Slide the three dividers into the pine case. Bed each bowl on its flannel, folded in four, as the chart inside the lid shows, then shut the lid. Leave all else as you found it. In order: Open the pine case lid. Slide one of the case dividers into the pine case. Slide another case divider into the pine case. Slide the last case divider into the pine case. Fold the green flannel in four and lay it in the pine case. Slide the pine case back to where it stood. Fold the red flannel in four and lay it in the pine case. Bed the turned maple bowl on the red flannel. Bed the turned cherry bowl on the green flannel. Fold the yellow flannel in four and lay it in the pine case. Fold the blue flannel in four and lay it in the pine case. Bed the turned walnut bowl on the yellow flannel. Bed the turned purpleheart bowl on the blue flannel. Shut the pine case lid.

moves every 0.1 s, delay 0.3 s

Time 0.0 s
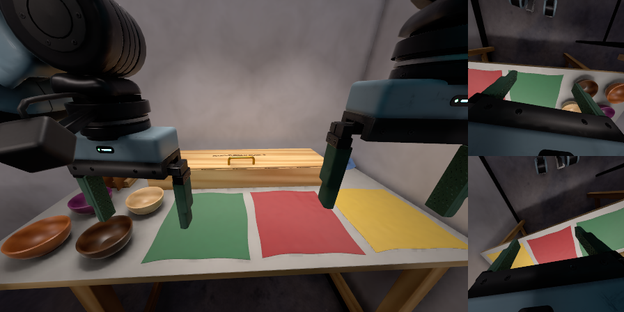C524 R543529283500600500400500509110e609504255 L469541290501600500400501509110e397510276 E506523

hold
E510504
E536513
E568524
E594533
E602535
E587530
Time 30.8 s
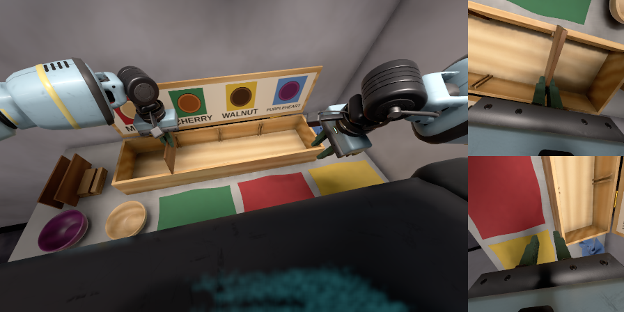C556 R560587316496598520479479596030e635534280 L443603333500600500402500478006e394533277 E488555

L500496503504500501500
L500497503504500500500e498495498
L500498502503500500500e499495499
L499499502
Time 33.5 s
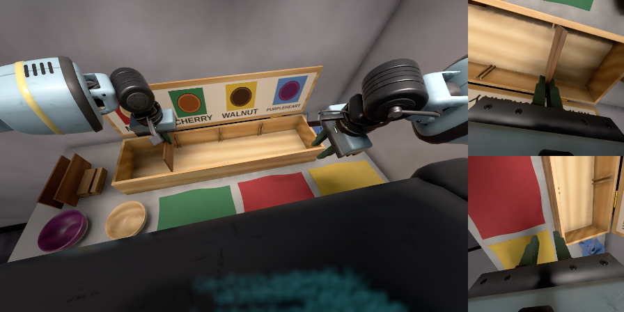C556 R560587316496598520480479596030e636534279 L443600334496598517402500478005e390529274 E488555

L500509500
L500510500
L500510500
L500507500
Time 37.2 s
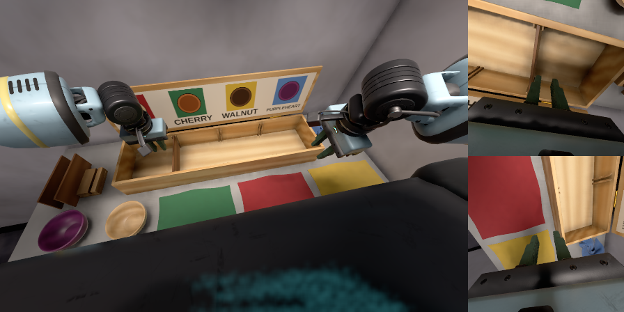C556 R560587316495598520480479596030e635534280 L432604330496598519402500478023e382531268 E488555

L453496487e479501467
L453497487e482502468
L452497487498499500500e485502470
L452499487496500499500e488503474
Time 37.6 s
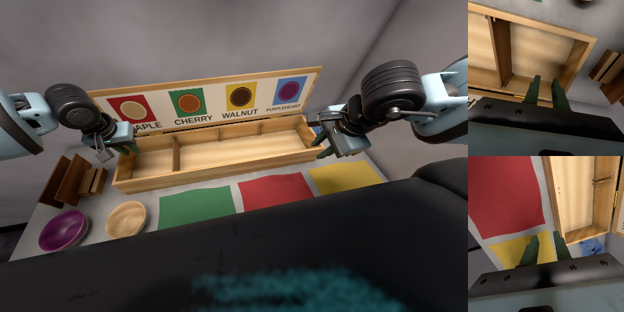C556 R560587316495598520480479596030e635534280 L412602324496598519402500479023e371530253 E488555

L452500488494500499500e491503479
L452501487493500499500e494502485
L452501487493500499500
L452502487493500499500
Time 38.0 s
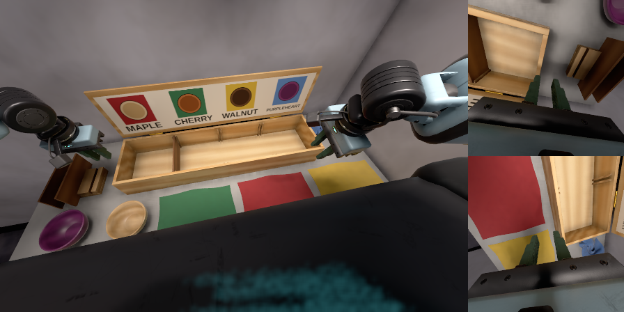C556 R560587317495598520480479596030e635534280 L391601318497599516402500479023e364532240 E488555

L457508488493500499500
L465514491494500499500
L477518495
L490521498
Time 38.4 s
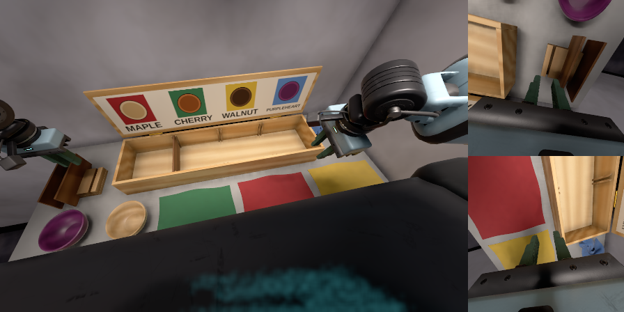C556 R560587316495598520480479596030e635534280 L370601311499600505402500478023e362533234 E488555

L497521499
L500520500e501504504
L500520500e502502505
L500518500e501505505
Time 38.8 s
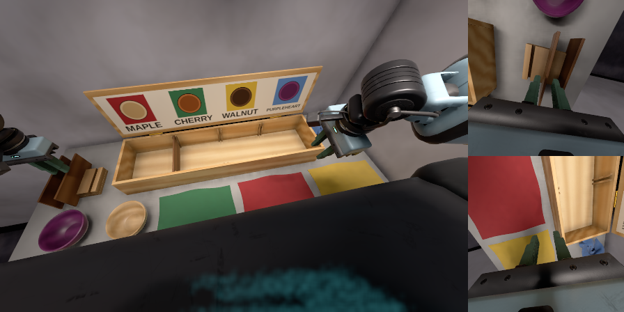C556 R560587316496598520480479596030e636534280 L359609308501600500402501478023e362536234 E488555

L500511500e501503503
Le500502501
hold
L501501499500500500477
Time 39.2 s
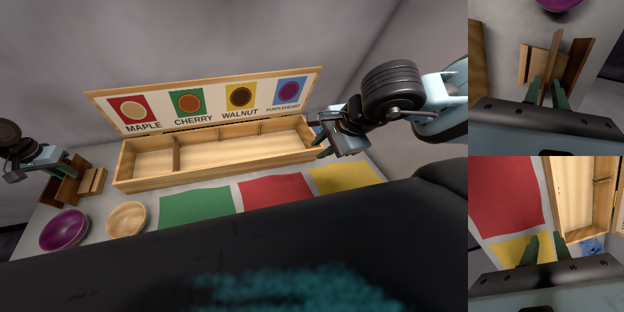C556 R560587316495598520480479596030e635534280 L359617308500600500402500479023e362538236 E488555

hold
hold
hold
hold
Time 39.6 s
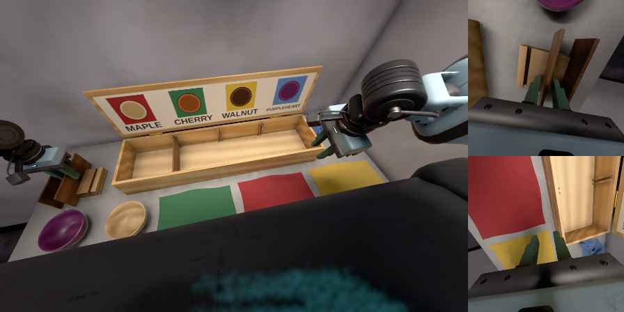C556 R560587316496598520480479596030e635534280 L359618308500600500402500479018e362538236 E488555

hold
L499495500
L499489500
L500481501
L500476500
L500474500
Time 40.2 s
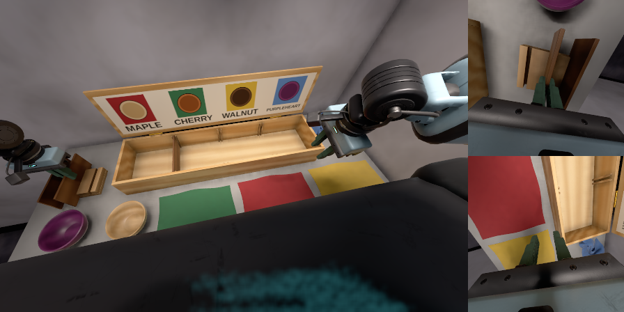C556 R560587316496598520480479596030e636534280 L359618308500600500402500478005e362538235 E488555

L501474500
L504468502
L509463503
L520468506e503485506
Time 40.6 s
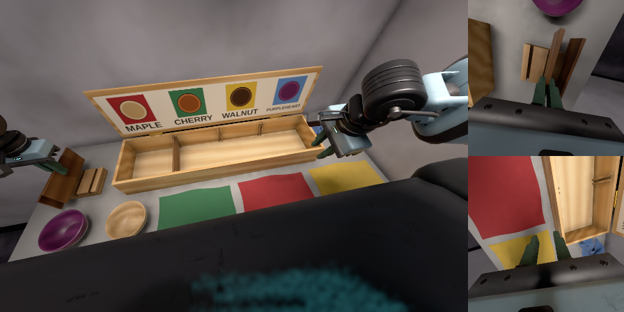C556 R560587316496598520480479596030e635534280 L359608308500600500402500478005e362535234 E488555

L531477509499501500500e505487511
L539487511e506492515
L544495512
L547498512
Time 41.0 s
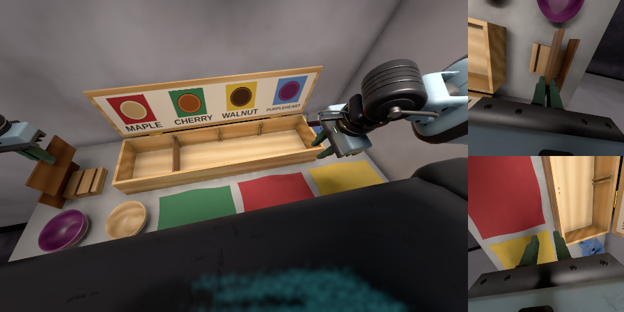C556 R560587316496598520480479596030e636534280 L364594310500600501402501478005e362531234 E488555

L548499511
L548501510499500500500e513494525
L547500511e514493524
L547500511e516495526
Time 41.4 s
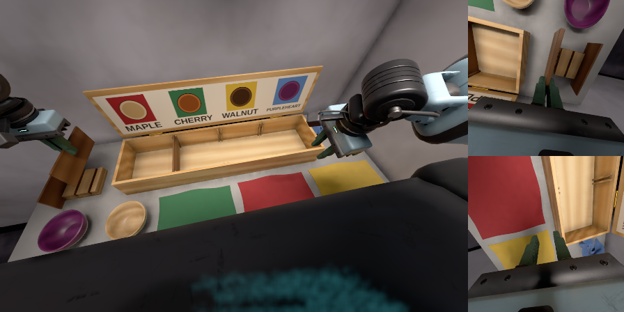C556 R560587316496598520480479596030e636534280 L382590315500600500402500479005e365528241 E488555

L548501510e517497526
L547500511e520497528
L547500511500499499500e522495527
L547501511499499499500
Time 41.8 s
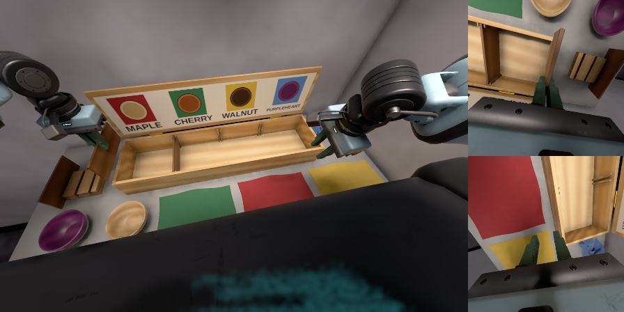C556 R560587316496598520480479596030e635534280 L403590320500600499402500479005e371526252 E488555

L547500511
L547501510
L547500511
L547500511500500500500e533498525
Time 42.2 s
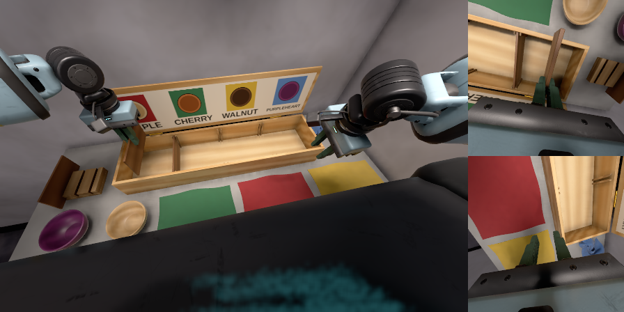C556 R560587317496598520480479596030e635534280 L424590326500600498402500478005e381524265 E488555

L547501511e535498524
L547500511500500500500e536500522
L547500510e538502520
L547500511e540502518
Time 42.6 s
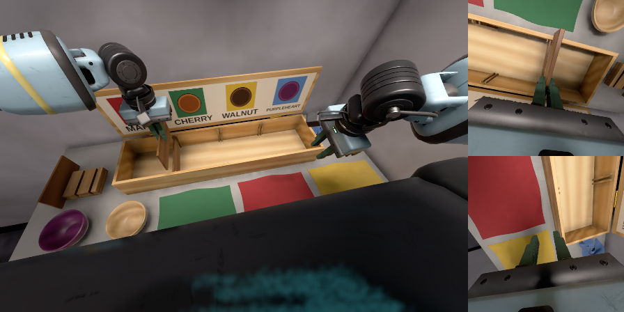C556 R560587316496598520480479596030e635534280 L445591331500600497402500478005e394524276 E488555

L547503512500500499500e542504517
L546507512
L543509513500500500500
L534509511
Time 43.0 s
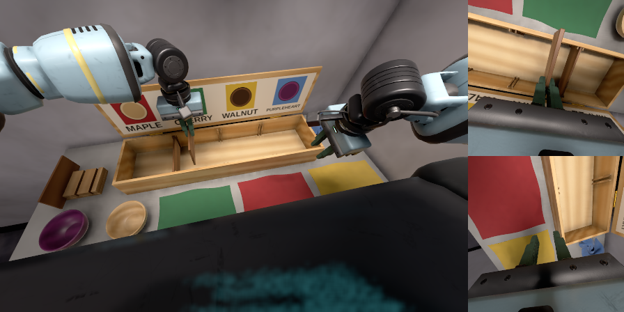C556 R560587317496598520480479596030e635534280 L466591336500600497402500478005e411525286 E488555

L524509508
L512509505
L503508502
L499505500
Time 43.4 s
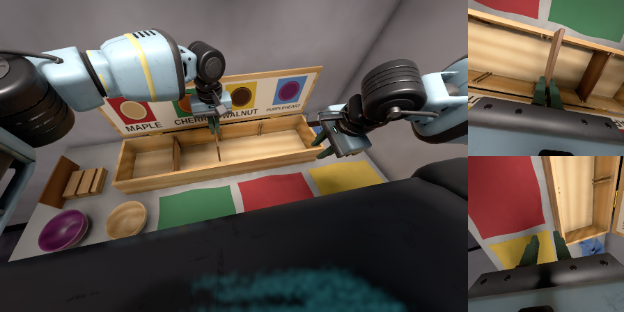C556 R560587316496598520480479596030e635534280 L484594342500600496402500478005e429529291 E488555

hold
hold
L500500500
hold
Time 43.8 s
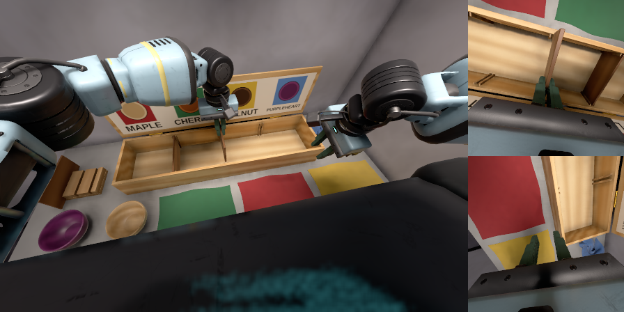C556 R560587316496598520479479596030e636534280 L487598343501600497402500478005e433532292 E488555

L500502500
L501503500
L501504500
L501503501
L500502502
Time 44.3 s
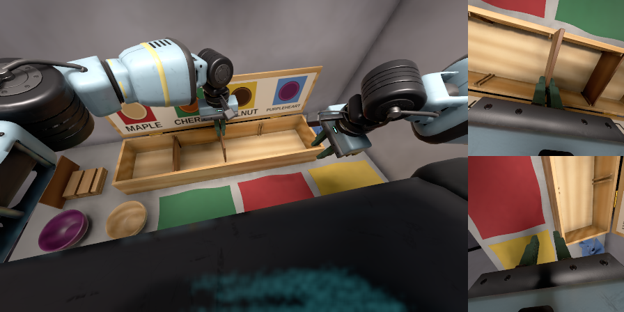C556 R560587316496598520480479596030e635534280 L487598343501600497402500478005e433532292 E488555

L499501502
hold
L500500501
hold
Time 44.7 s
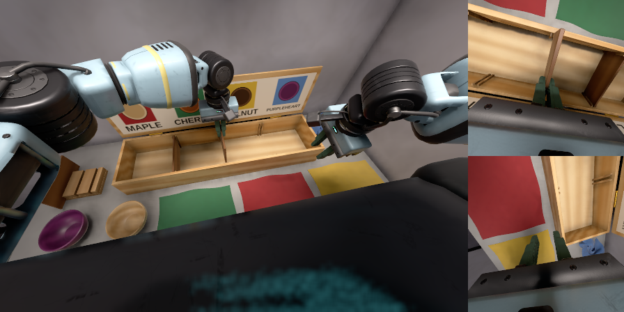C556 R560587316496598520480479596030e635534280 L488599343501600497402500478005e433533292 E488555

hold
L500501499501500500500
L500502499502500500500
L500503499502500500500
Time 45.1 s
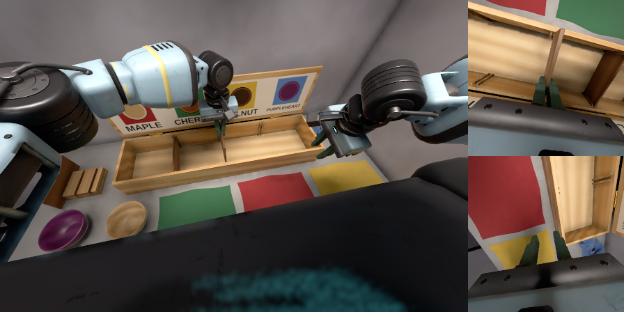C556 R560587316496598520480479596030e635534280 L487600344501600497402500478005e434533292 E488555

L500504499502500500500
L500505500e500498500
L500506500
L500506500
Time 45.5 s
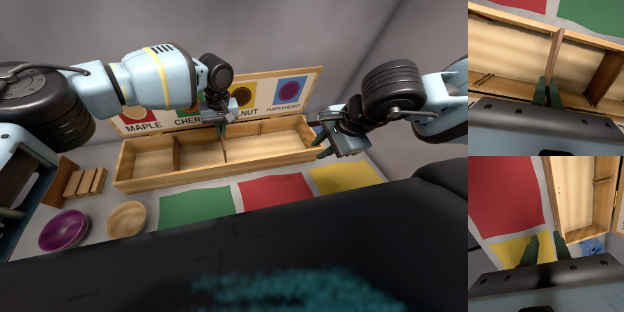C556 R560587316496598520480479596030e635534280 L488601343501600499402500478005e433533292 E488555

L500508500
L500509500
L500510500
L500506500
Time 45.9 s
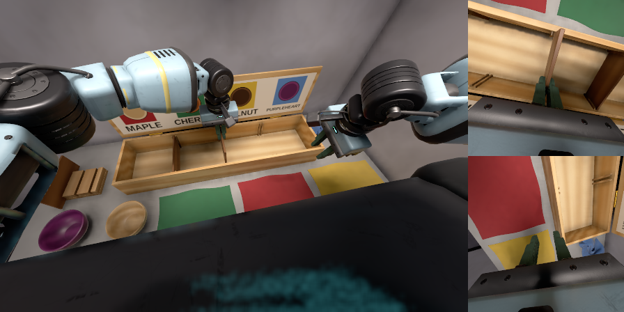C556 R560587316496598520480479596030e635534280 L488603343501600500402501478005e432533292 E488555

L500502500
hold
hold
L500507500
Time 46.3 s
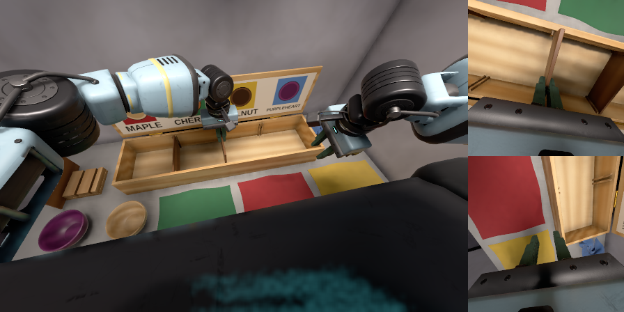C556 R560587316496598520480479596030e635534280 L488607343501600500402500478005e433535292 E488555

L500513500
L500517500
L500517500
L500516500
L500514500
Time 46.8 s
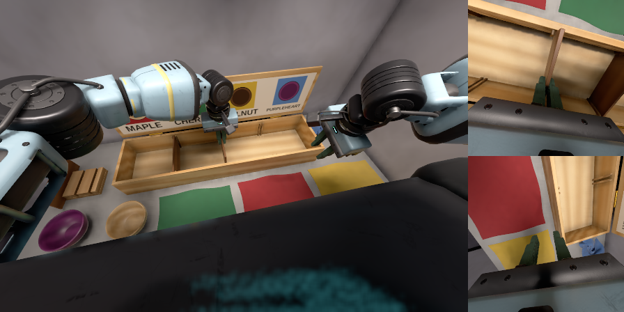C556 R560587316496598520480479596030e635534280 L488611343501600500402500478005e433537292 E488555

L500510500
L500509500
L500506500
L500505500
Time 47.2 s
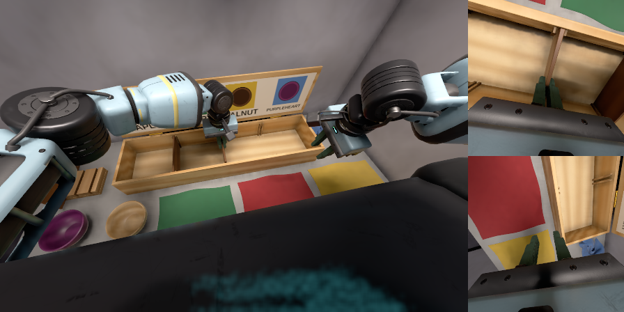C556 R560587316496598520480479596030e635534280 L487617343500600500402500478005e434542292 E488555

L500504500
L500503500
L500503500
hold
